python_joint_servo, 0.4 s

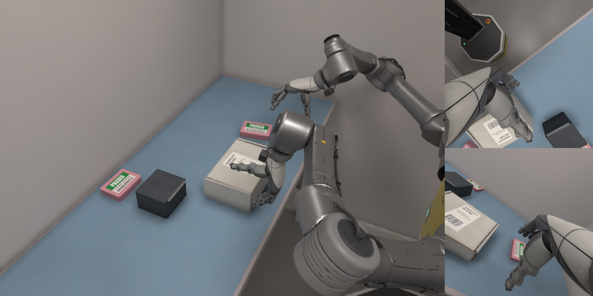R joints 79 66 -39 108 -113 93 -127, 612 -202 193, 14 0 -99, 99 0 14, 104, tips 9 -10 133, 25 112 135, 7 113 136, -11 113 131. L joints 111 69 -84 124 102 -80 -103, 608 188 180, 81 -1 -59, 59 0 81, 104, tips 9 10 133, 25 -111 135, 7 -113 136, -12 -114 132. Torso joints 495. Base. Camera 333 879 884, 35 -71 -61, -89 -45 0
right.servo_j([1.387, 1.151, -0.683, 1.886, -1.968, 1.631, -2.208])
right.gripper.move(0.104)
right.move_thumb(0.009, -0.010, 0.133)
right.move_index(0.025, 0.112, 0.135)
right.move_middle(0.007, 0.113, 0.136)
right.move_ring(-0.011, 0.113, 0.131)
left.servo_j([1.944, 1.208, -1.466, 2.165, 1.778, -1.402, -1.794])
left.gripper.move(0.104)
left.move_thumb(0.009, 0.010, 0.133)
left.move_index(0.025, -0.111, 0.135)
left.move_middle(0.007, -0.113, 0.136)
left.move_ring(-0.012, -0.114, 0.132)
torso.move(0.495)
base.move(0.000, 0.000, 0.000)

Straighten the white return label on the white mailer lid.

finish()
